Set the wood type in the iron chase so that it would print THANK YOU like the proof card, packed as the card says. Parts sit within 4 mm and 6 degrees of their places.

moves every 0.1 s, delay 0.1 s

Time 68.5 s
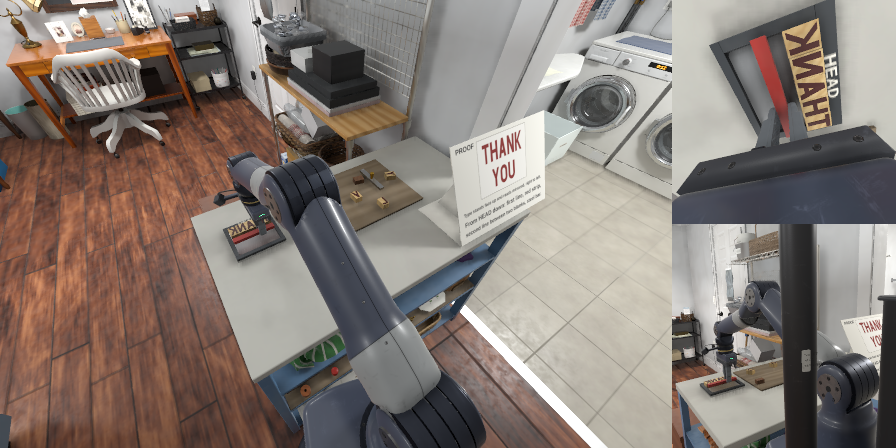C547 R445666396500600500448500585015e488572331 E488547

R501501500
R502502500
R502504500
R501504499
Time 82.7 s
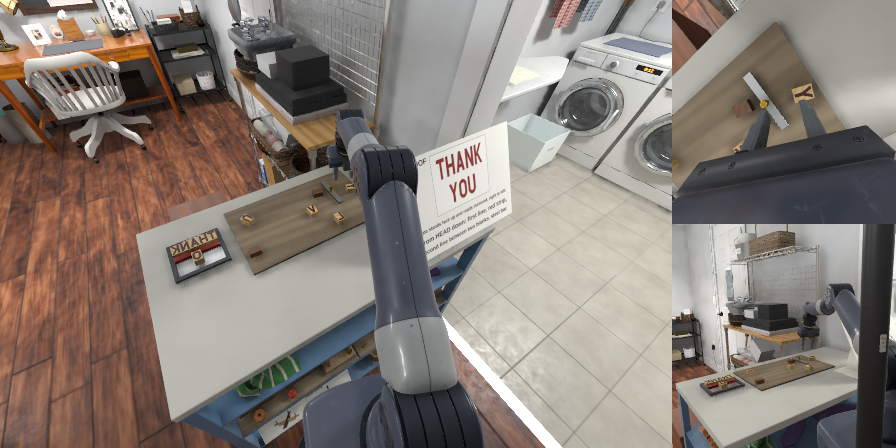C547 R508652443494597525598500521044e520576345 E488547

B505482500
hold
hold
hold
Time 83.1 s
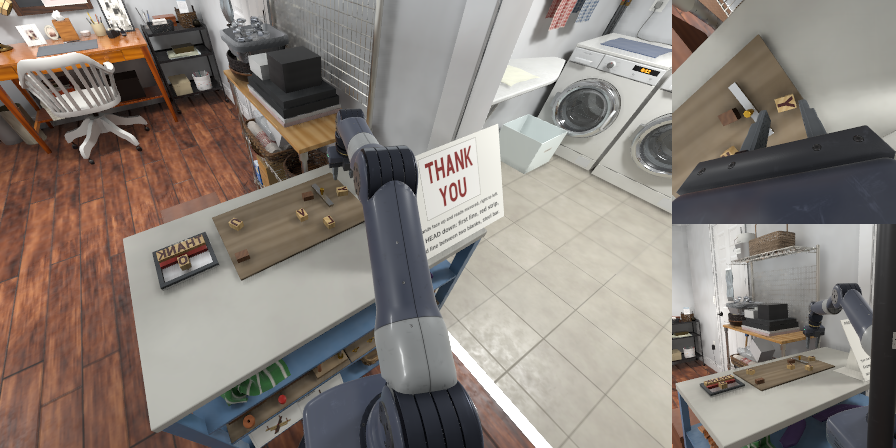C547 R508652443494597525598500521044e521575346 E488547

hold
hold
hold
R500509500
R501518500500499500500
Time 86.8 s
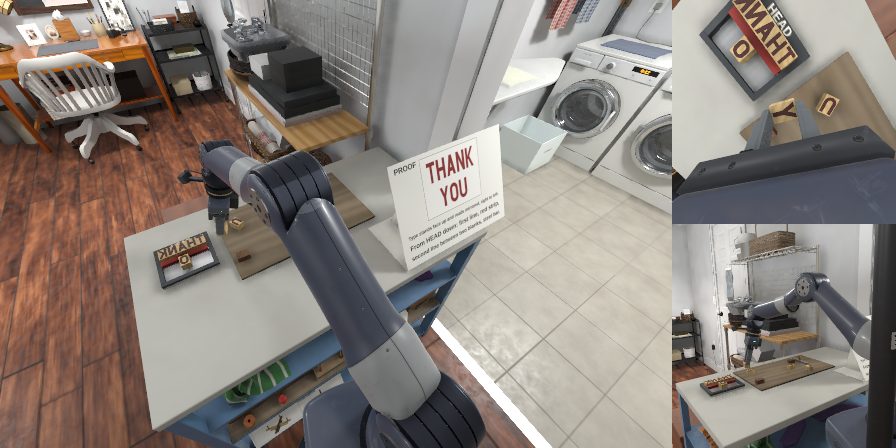C547 R415651382476597493471500596035e482568323 E488547

R457510468499477501500
R472517479499485501500
R485521488500492501500
R495514495
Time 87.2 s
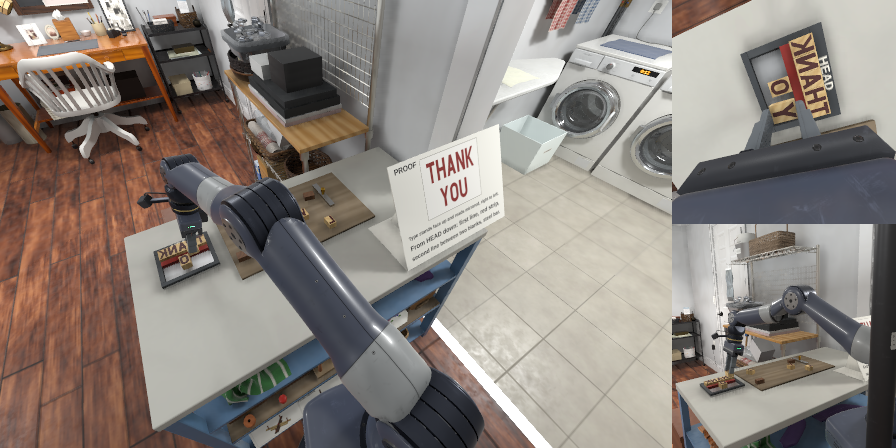C547 R402658372479597487449500586035e473578322 E488547

hold
R502498500500500500500
hold
hold
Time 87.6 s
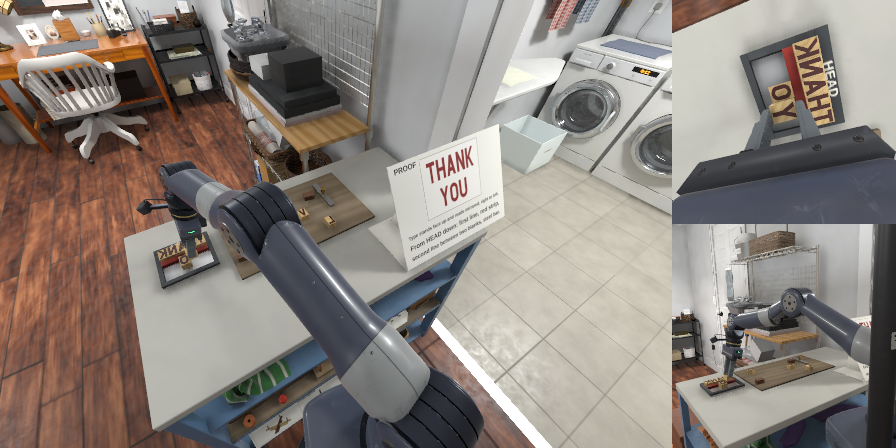C547 R401659372478597487448500586035e472578322 E488547

hold
hold
hold
R502499500
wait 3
R501500499
R501502498
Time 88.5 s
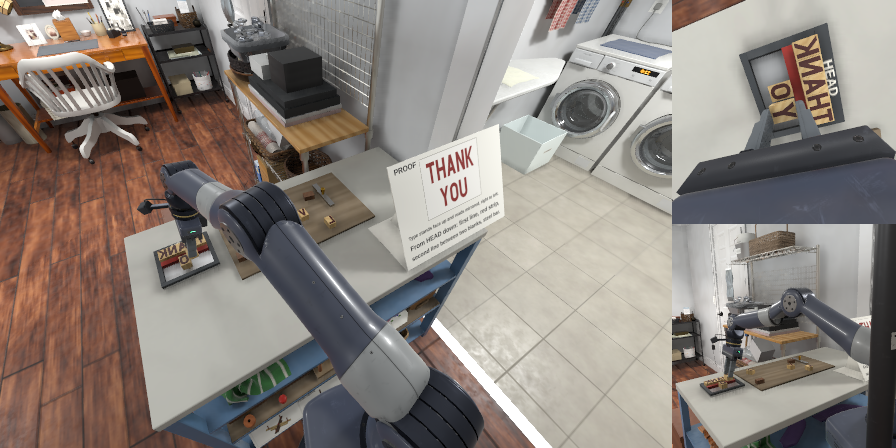C547 R401659372478597487448500586035e472578322 E488547

R501504498
R501505498
R501505499
R501505499
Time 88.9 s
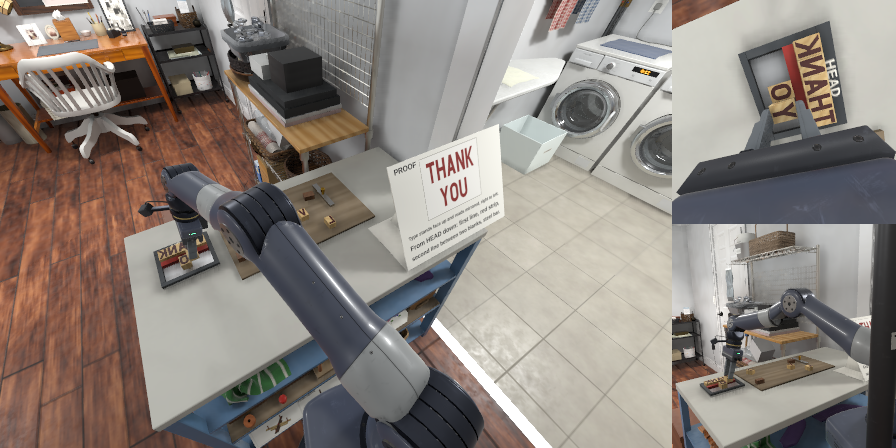C547 R401662371478597487448500586035e472579323 E488547

R502505500
R502505500
R501504499
R501504499
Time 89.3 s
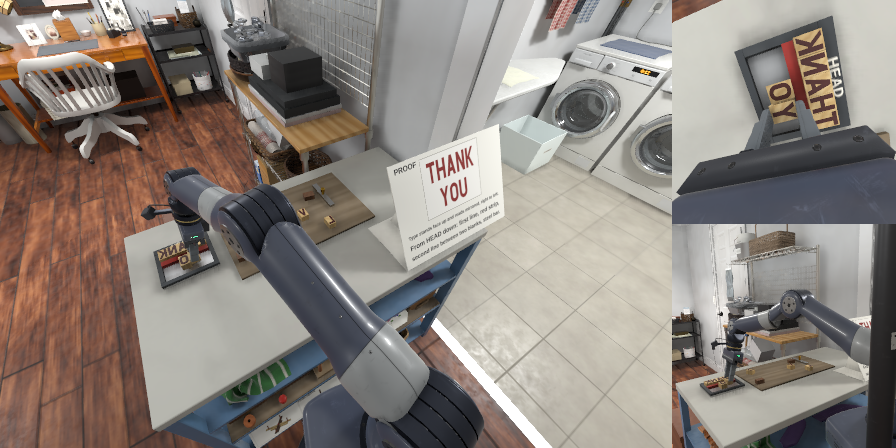C547 R402664371478597487448500586035e472580323 E488547

R500503499
R499502500
R499502500
R500502500
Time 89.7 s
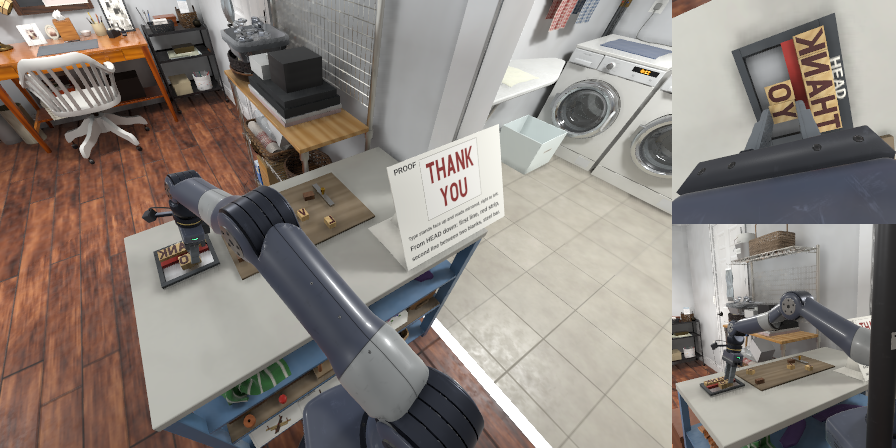C547 R401666372478597487448500586035e471581323 E488547

R501501500
R501500500
hold
hold
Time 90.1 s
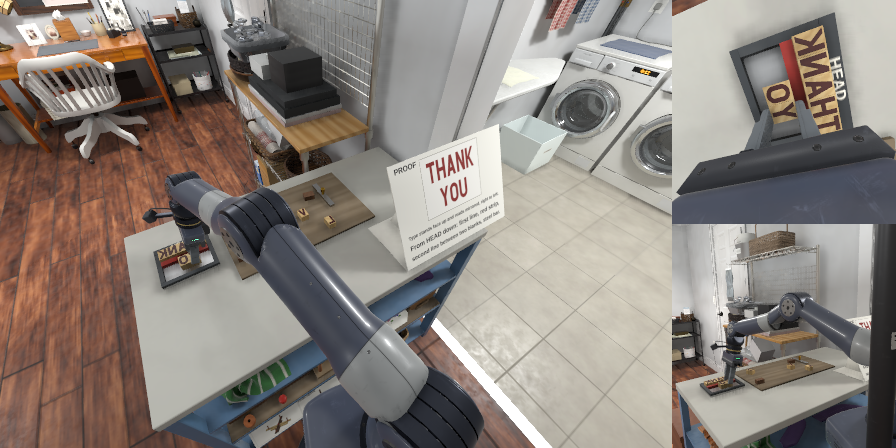C547 R401667372478597486448500585035e471582324 E488547

R501500499501499500510
R501500499501499500509
R501499499500500500500
hold
hold
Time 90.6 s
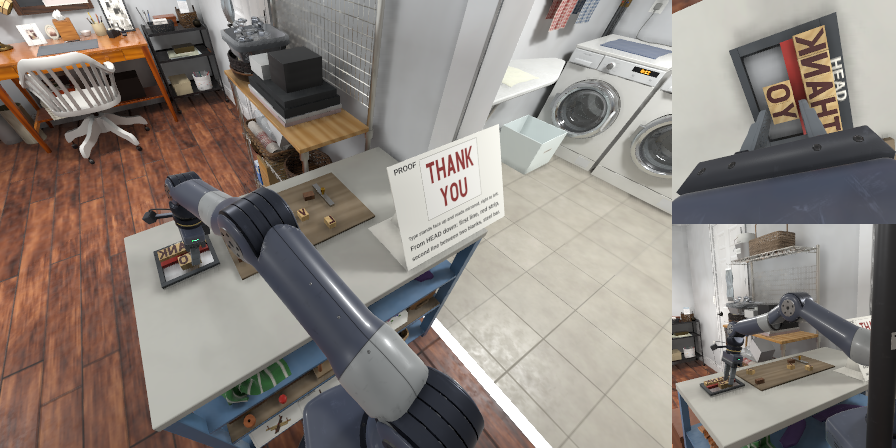C547 R401667372479597486448500585044e471582323 E488547

hold
R502493500
R503477500500502500500
R508466500501510499500
R521467501502527496500
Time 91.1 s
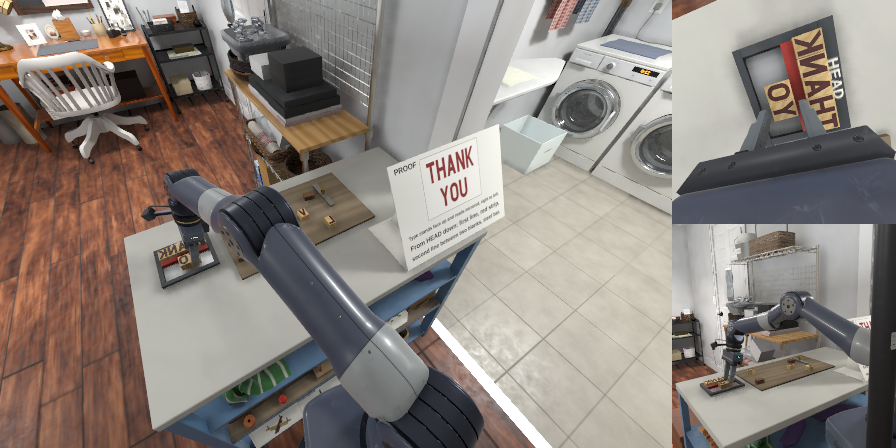C547 R402661372478597487450500587044e473576322 E488547

R532477502501542494500
R538488502501548493500
R539497502500550492500
R540499501498551492500
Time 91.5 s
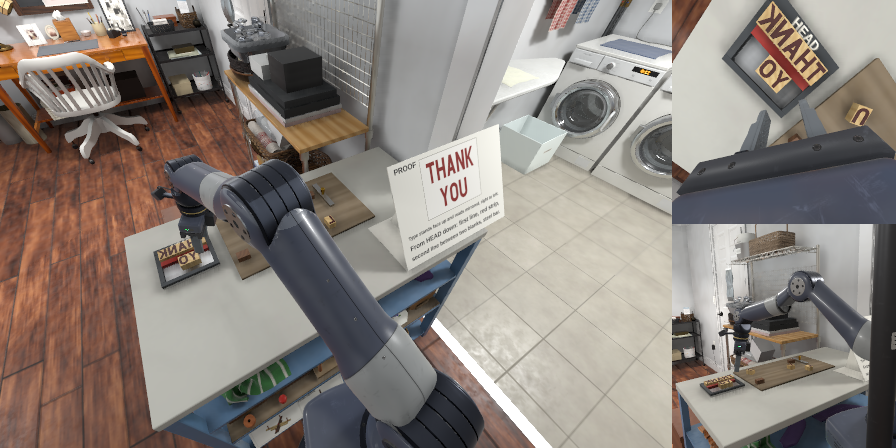C547 R415653373484599502510500599044e481561316 E488547

R540500501496551492500
R537502500495547494500
R532507500495541495500
R523514499496530496500
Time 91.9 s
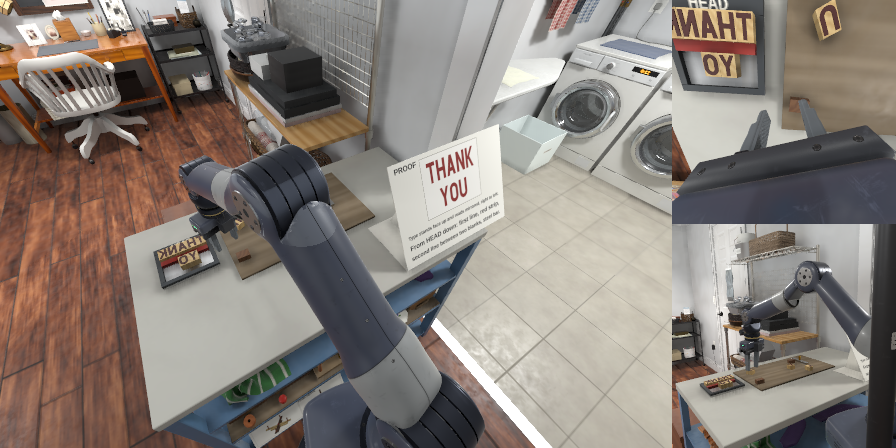C547 R431654373497600503574500567044e485557316 E488547

R514517499498518498500
R507510499499508499500
hold
hold
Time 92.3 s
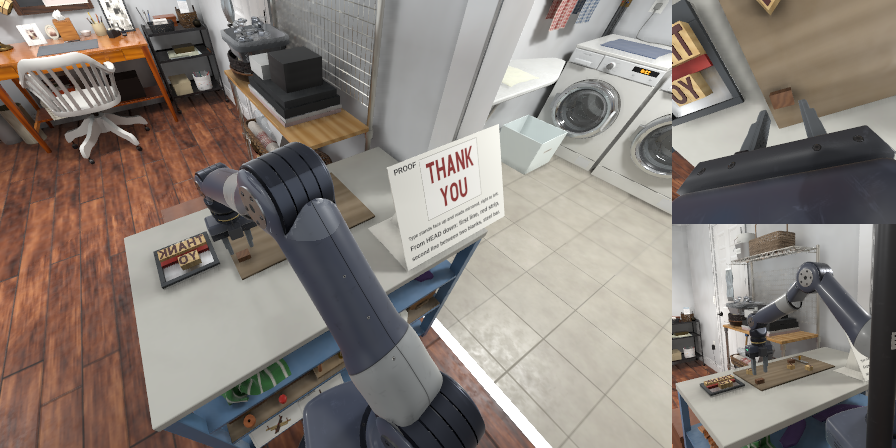C547 R436659373501600500588500547044e485559317 E488547

R498507501
R497516502500500501500
R498519501
R500516500
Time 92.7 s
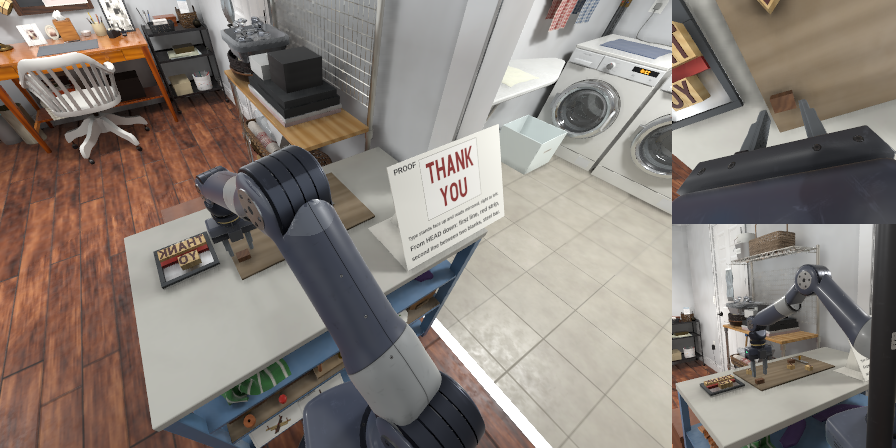C547 R435664374500600500588500547044e483562319 E488547

R501509500
hold
hold
hold
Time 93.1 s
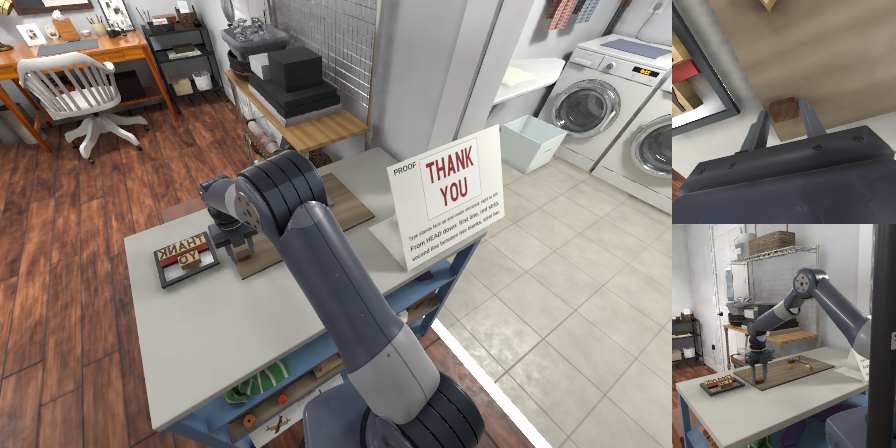C547 R435667374500600500588500548044e483563320 E488547

R501499499500500500460
R501499499500500500460
R501499499500500500460
R501499499500500500464
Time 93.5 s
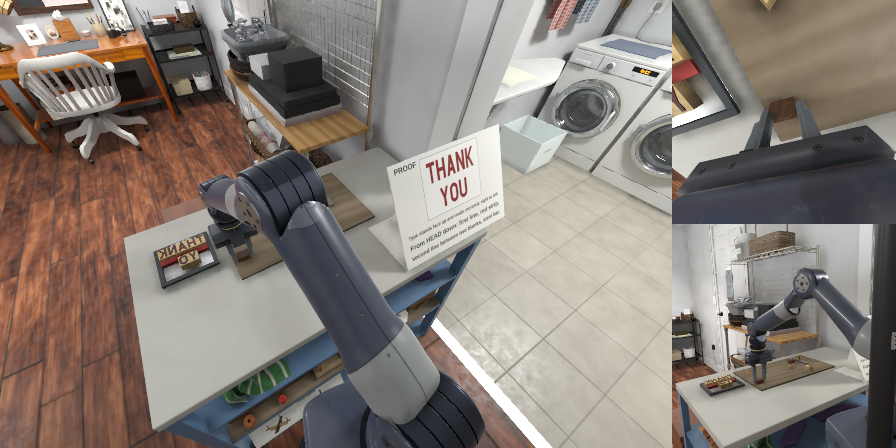C547 R435667374500600500588500547035e483563320 E488547

hold
hold
R501490500
R501474500
R495463500500510501500
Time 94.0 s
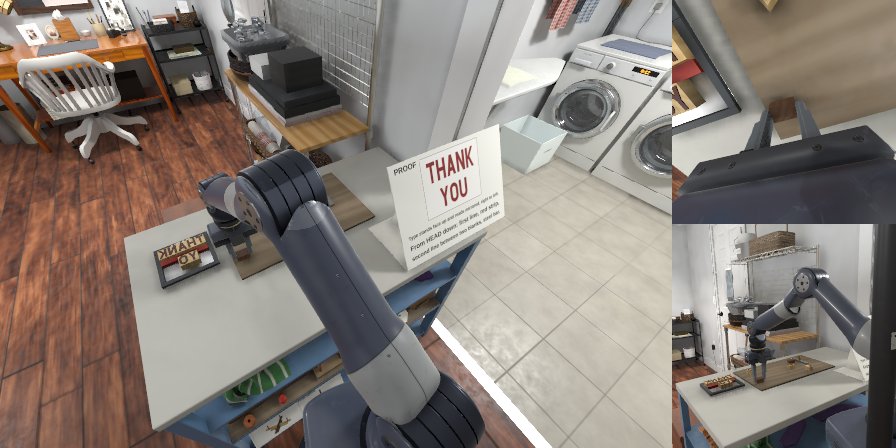C547 R435662374500600500588500548035e484561319 E488547

R485463499500526500500
R476472500500540500500
R472487501500547500500
R469496501499551501500
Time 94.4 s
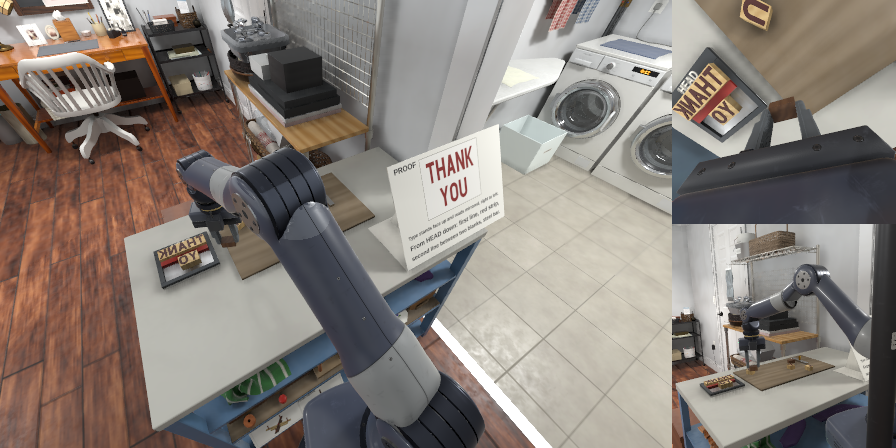C547 R425651374500600500600500495035e481562317 E488547

R469499501499551501500
R470502501500549501500
R472507500500547500500
R478514500500538500500
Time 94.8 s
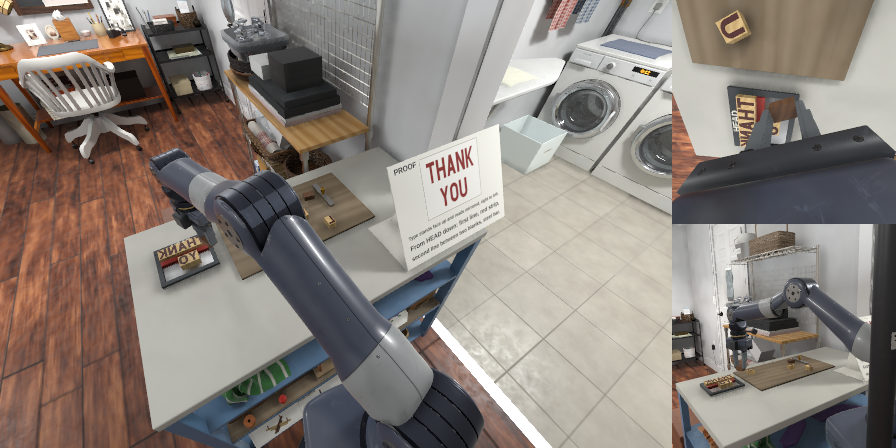C547 R412653375500600500571500430035e473573319 E488547

R486522500500524501500
R494520500500512501500
hold
hold
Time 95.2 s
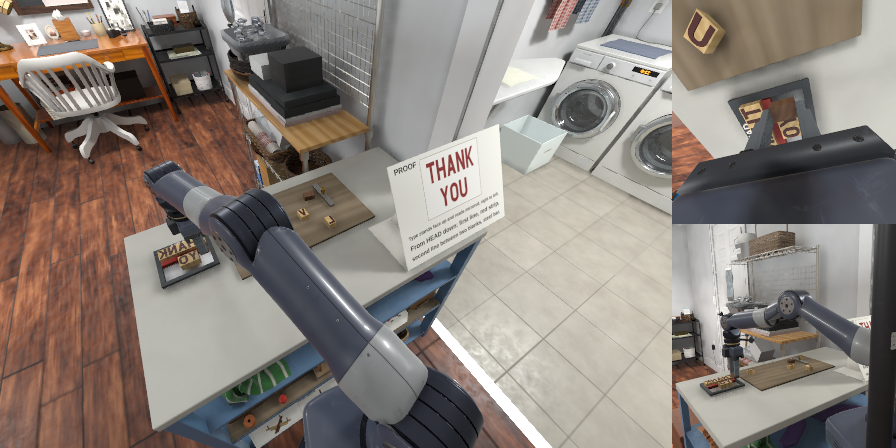C547 R408660375500600500552500415035e469580320 E488547

R501498499
hold
R501501500
R500503500
R500504500
